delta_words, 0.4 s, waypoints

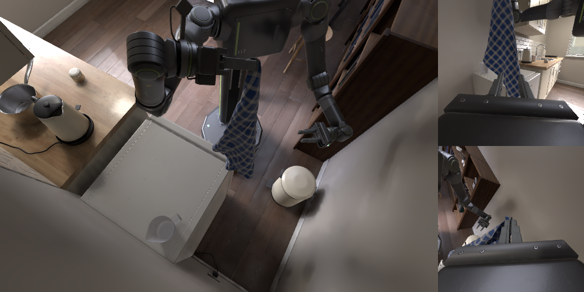R 69 374 352, 94 28 18, 33 -68 -65, 2. L 389 917 450, -98 -14 -15, -16 7 98, 32. Camera 1103, 1 92 40, 100 -1 0

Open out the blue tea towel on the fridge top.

R right 54 up 29 away 16 tipnear 3 ccw 5 tipright 5 close 2 L right 5 up 2 away 8 tipaway 3 tipleft 5 close 3
